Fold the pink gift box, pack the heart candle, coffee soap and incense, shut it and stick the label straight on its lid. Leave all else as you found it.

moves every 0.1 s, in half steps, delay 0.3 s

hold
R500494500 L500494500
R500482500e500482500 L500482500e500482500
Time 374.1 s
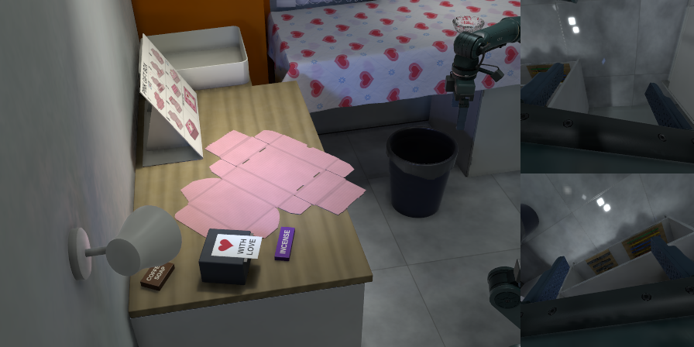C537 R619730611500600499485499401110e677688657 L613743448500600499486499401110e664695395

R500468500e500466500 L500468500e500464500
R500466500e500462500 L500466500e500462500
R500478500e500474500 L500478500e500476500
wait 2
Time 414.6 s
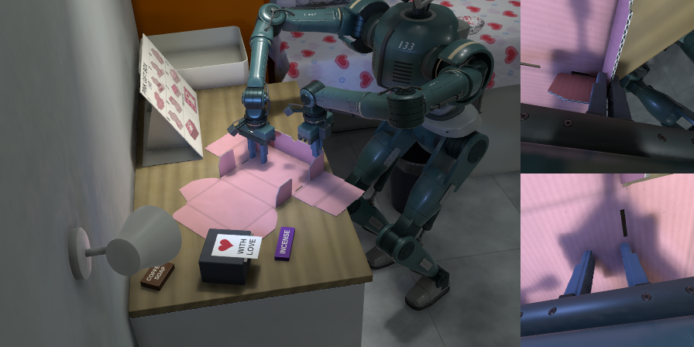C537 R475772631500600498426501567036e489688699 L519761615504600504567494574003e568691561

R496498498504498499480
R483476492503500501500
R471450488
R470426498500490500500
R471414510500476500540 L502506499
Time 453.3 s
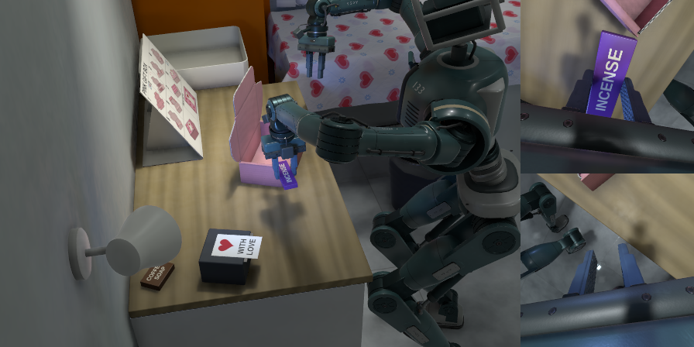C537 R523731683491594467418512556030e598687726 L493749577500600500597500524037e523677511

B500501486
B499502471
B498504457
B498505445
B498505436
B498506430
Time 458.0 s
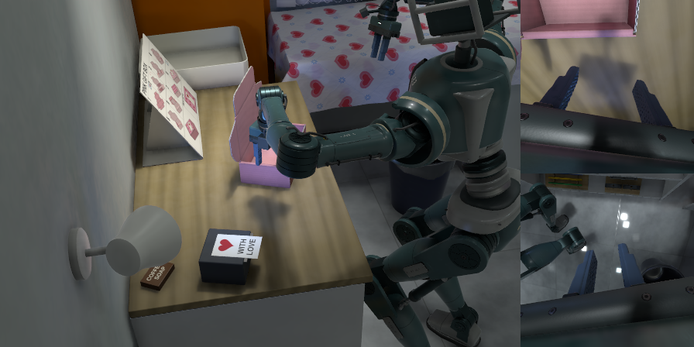C537 R577731709477594475455512588030e664687711 L481747578495600496584502446073e504689508

L395504425494538509500
L389506434494538509500
L384506445492540510500
L380506453493540512500
L378506456495540511500
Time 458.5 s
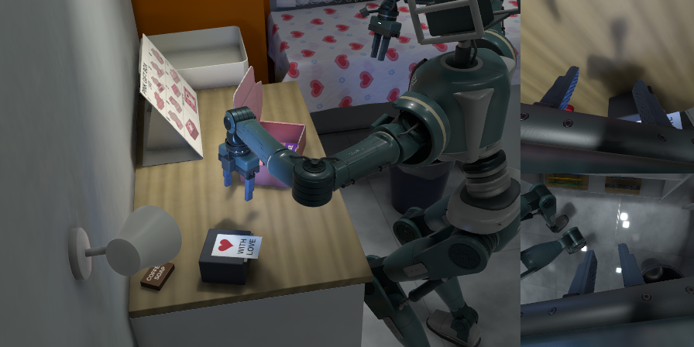C537 R577730709477594476455512588030e664687711 L456748557488599495562503422073e509695500

L379506458494542509500
L377506459495542511500e467482555
L381506461495540511500
L397504465495534511500
L421506475496526508500
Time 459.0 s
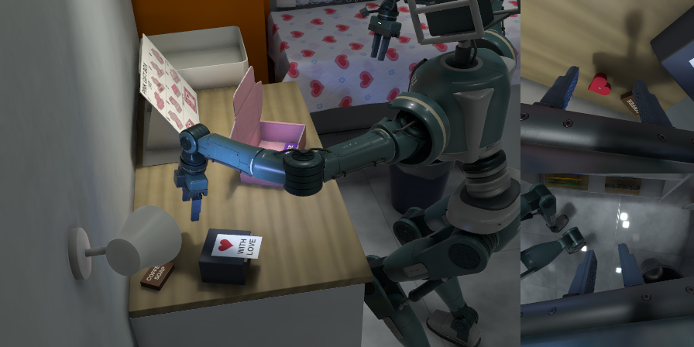C537 R577731709477594476455512588030e664687711 L425750544480598496528502404073e502692510

L453504488497514507500
L482502498498506504500
hold
hold
L501532497500502500494
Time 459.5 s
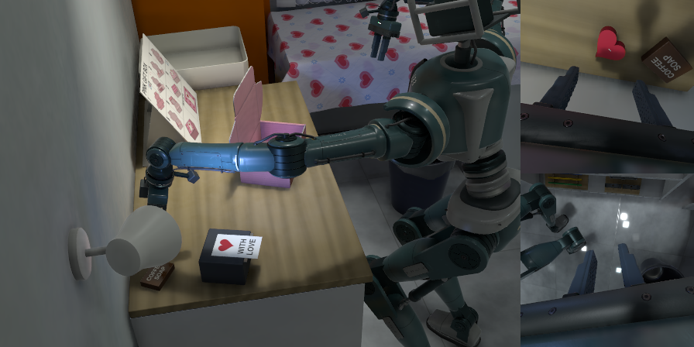C537 R577731709477594476455512588030e664687711 L409750538474597498509500400073e496693522

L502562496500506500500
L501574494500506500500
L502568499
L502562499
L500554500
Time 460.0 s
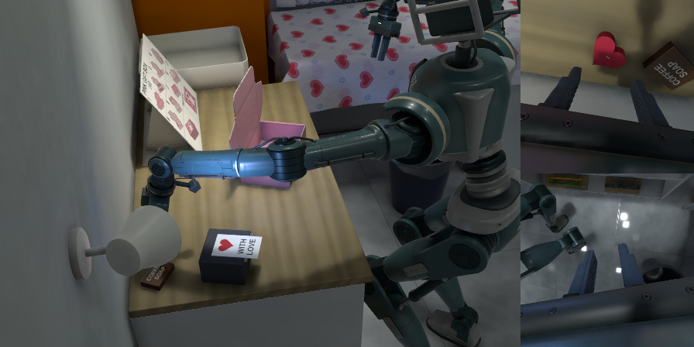C537 R577731709477594476455512588030e664687711 L409761537474597499505500400067e496697522

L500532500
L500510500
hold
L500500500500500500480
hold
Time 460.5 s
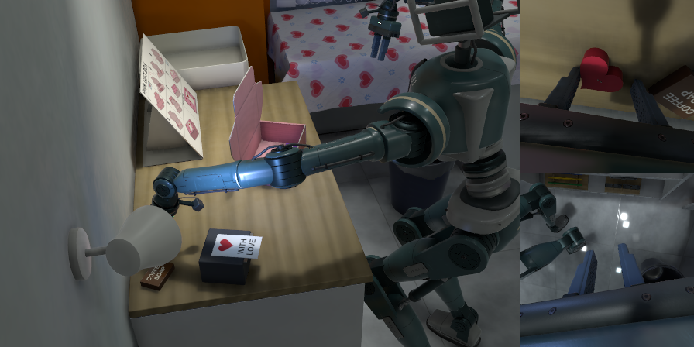C537 R577731709477594476455512588030e664687711 L409772537474597499505500400067e495702524

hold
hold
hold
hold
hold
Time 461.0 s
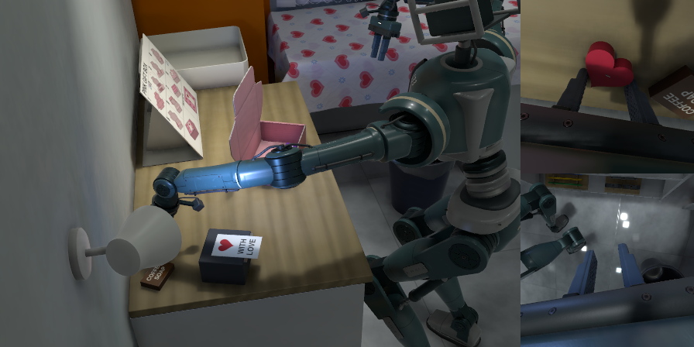C537 R577731709477594476455512588030e664687711 L409772537474597499505500400049e495702524

hold
L499468498500500500497
L500432500
L501400502
L508390504
L535414513500492500500e521456460
L563448523500484500500e531474438
L585472530499480498500e537494432
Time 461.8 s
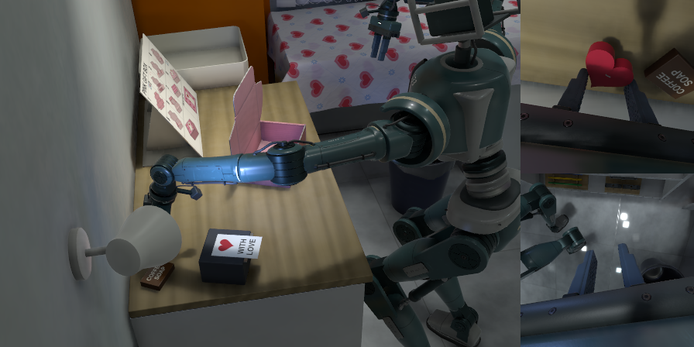C537 R577731709477594476455512588030e664687711 L409756537474597499505500400049e496694520

L601486536499476498500e537506437
L616496541500472500500e536514442
L621500542502470499500
L621500545501470497500
L619502546501470497500
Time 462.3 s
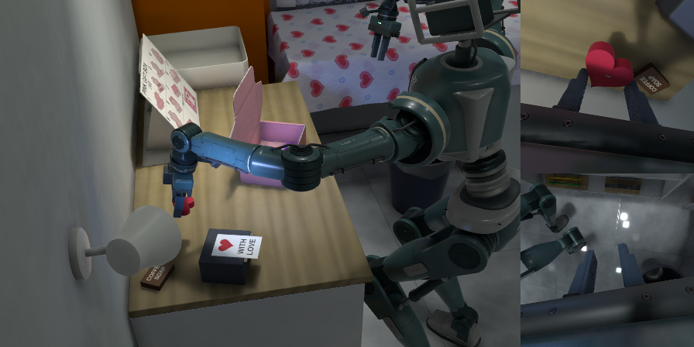C537 R577731709477594475455512588030e664687711 L429745545474596494522500402049e506693504

L616504552501468497500
L614504556501464497500
L609504567501462497500
L603508576499458496500e466458554
L590510589499454496500
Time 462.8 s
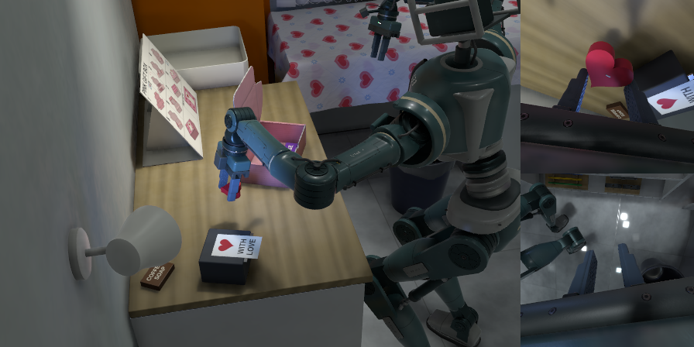C537 R577730709477594476455512588030e664687711 L461745559476596487549501413049e509695500

L571510604499450496500
L554514613499448496500
L535514621501446497500
L524514616501450497500e475476629
L516512597501458497500e489484606
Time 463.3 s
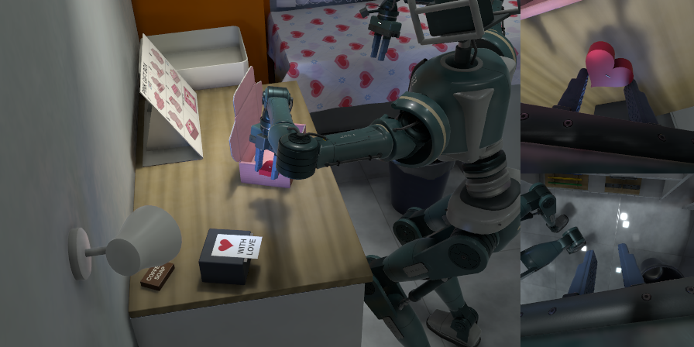C537 R577731709477594476455512588030e664687711 L482746579483596479577500437049e500685516

L511508567502472499500
L506504534
L501502509502496499500
L500500500
hold
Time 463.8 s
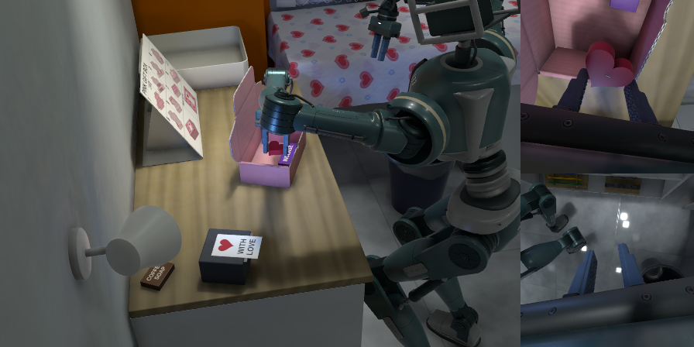C537 R577731709477594476455512588030e664687711 L488749607493596474596500473049e494679548

L496510498
L486530493
L482552491
L489570495
L498572497
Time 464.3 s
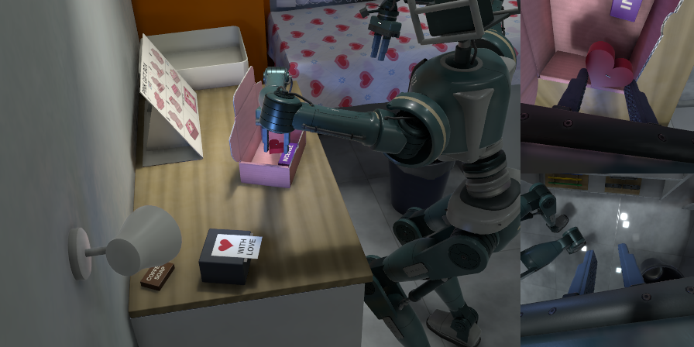C537 R577731709477594476455512588030e664687711 L487751607494597475597500474049e493681548

L502562499
L501548502
L501534502
L500522500500500500508
hold
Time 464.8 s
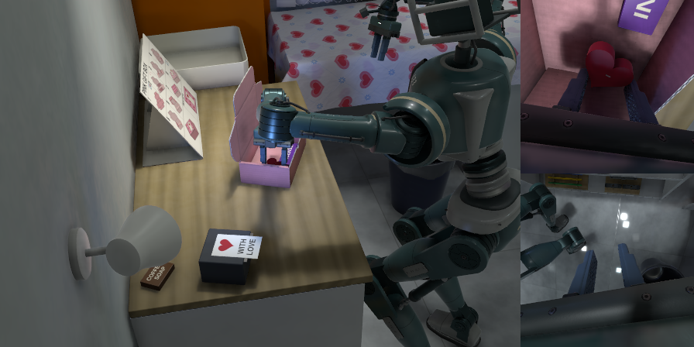C537 R577731709477594476455512588030e664687711 L485768605493596475597500474049e491689550

hold
hold
hold
hold
hold
hold
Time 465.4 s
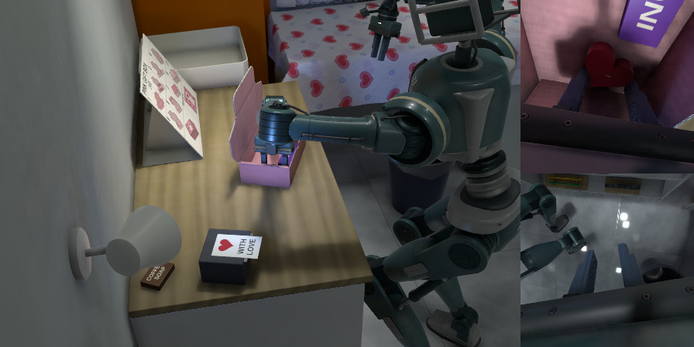C537 R578731709477594476455512588030e664687711 L485771605493596475597500474049e491690550

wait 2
L502470499
L502434499e506464484
L502404499503500501500e510450479
L504392488503496501540
L511416452510482501540
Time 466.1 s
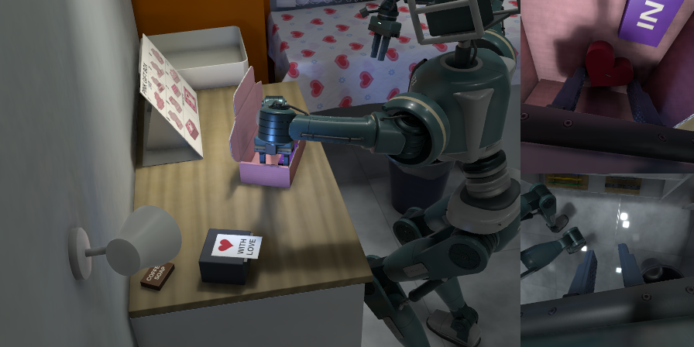C537 R577731709477594475455512588030e664687711 L485768605493596475597500474057e492687549

L517452414518466502540
L503480392524458503537
L482492390526454507500
L455500396524454508500
L435502402524456511500
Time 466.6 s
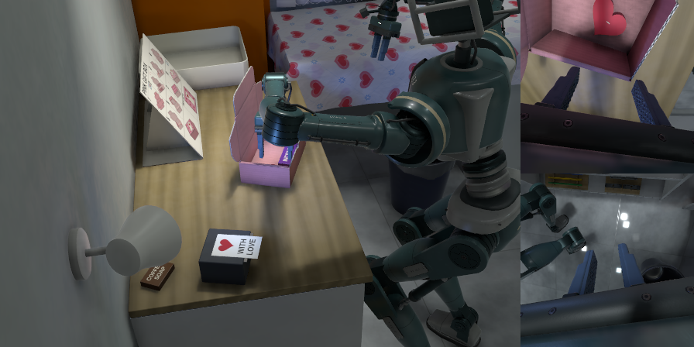C537 R577731709477594475455512588030e664687711 L488747593495599484600503491080e497683523

L419502407522458512500
L411502410520460513500
L406502413518462512500
L404502417518464512500
L404502420519464514500
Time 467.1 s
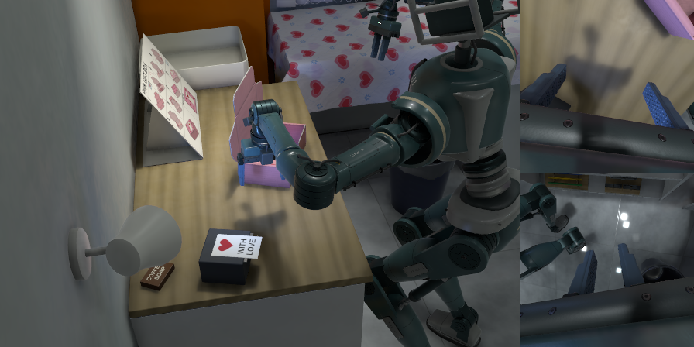C537 R577731709477594475455512588030e664687711 L473747565488599505594509533103e514700494

L401502419519464514500e522522486
L401502419518464512500e513516491
L399500420518464512500e503506498
L399500420519464514500e495498503
L400500422519464514500e489494509
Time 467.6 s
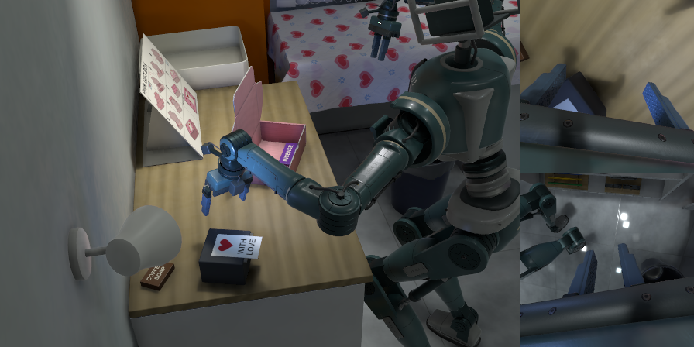C537 R577731709477594476455512588030e664687711 L448748542474595516576510564103e522707488

L400500422518464512500
L401500424518466512500
L415502434515470512500
L434500450511476509500
L462498475506486506500
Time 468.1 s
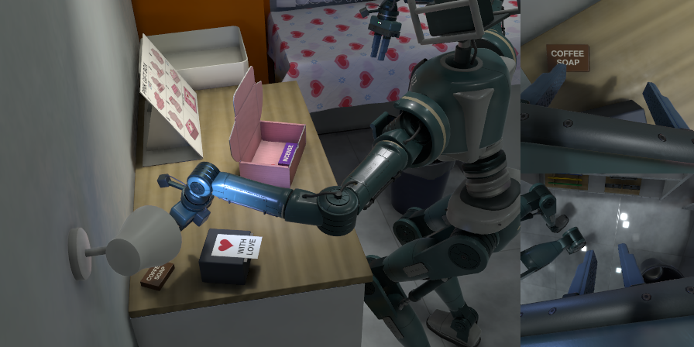C537 R577730709477594476455512588030e664687711 L425749522459589520552505585103e519705489

L485498496
hold
hold
L500500500
L500500500
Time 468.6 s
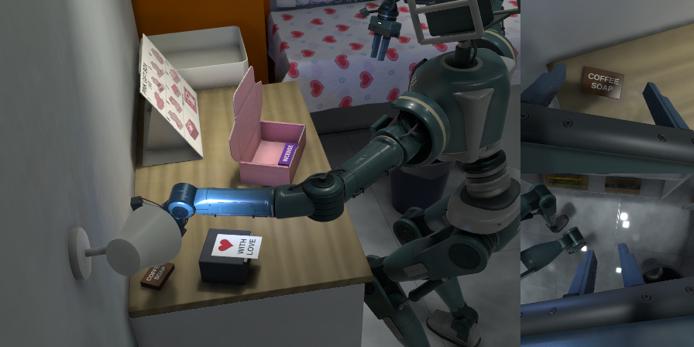C537 R577731709477594476455512588030e664687711 L411749510450584520536500593103e514700494

L500512500
L499536503
L499556503
L499566503
L500566500
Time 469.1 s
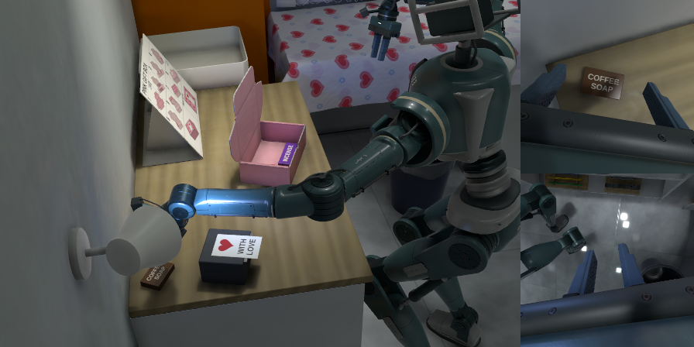C537 R577731709477594476455512588030e664687711 L411752511450584520536500593103e513700495

L500558500
L500548500
L500544500
L500534500
L500518500
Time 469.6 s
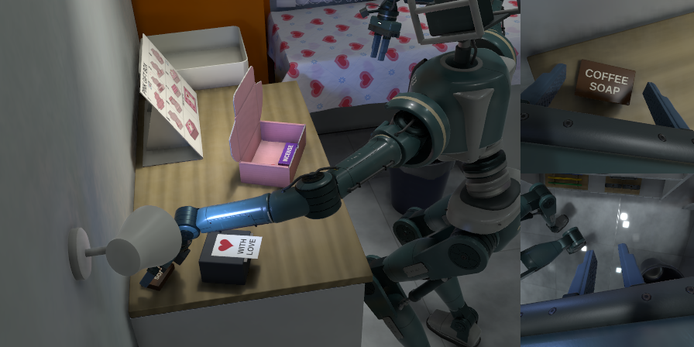C537 R577731709477594476455512588030e664687711 L411768511449584520536500593103e511701497

hold
hold
L500500500500500500476
hold
hold
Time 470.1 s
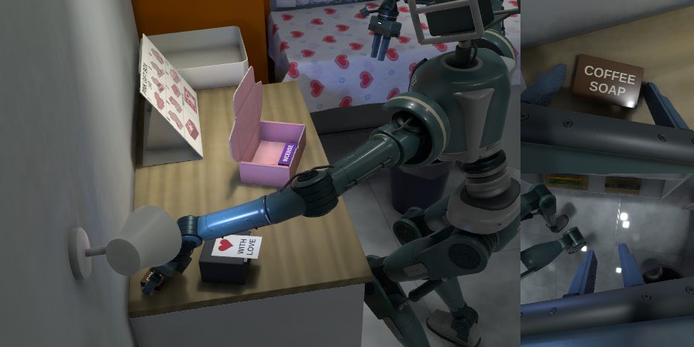C537 R577731709477594476455512588030e664687711 L411772511449584520537500593103e509702499

hold
hold
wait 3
L500470500500500500497
L500436500
L499404503
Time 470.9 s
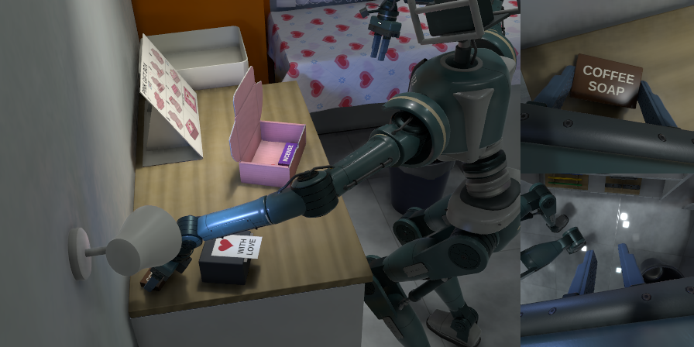C537 R577731709477594476455512588030e664687711 L411772511449584520537500593081e510702499

L503390505
L524400522
L550426543
L571458561
L586486572
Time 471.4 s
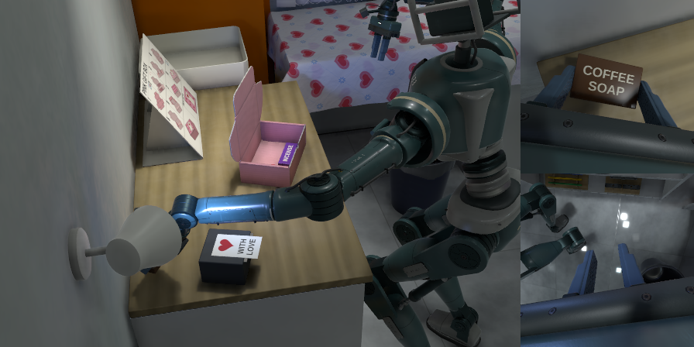C537 R577731709477594475455512588030e664687711 L412752512449584520536500593081e515702493

L592498581
L593502582502500499500
L593504582
L592504585501500497500
L590504589501500497500
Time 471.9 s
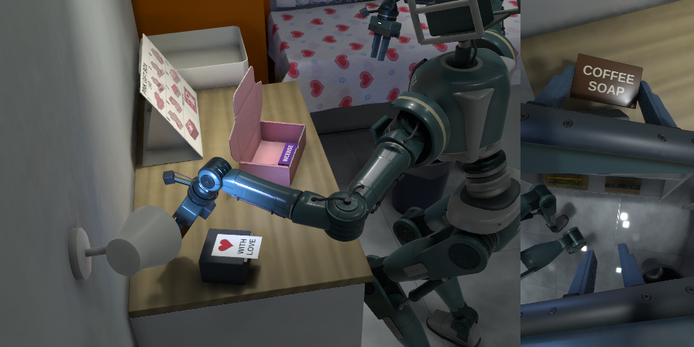C537 R577731709477594476455512588030e664687711 L432744530449584519535501593081e527708484

L587506591
L582506594501498497500
L577506598
L569506601
L564506604502498499500
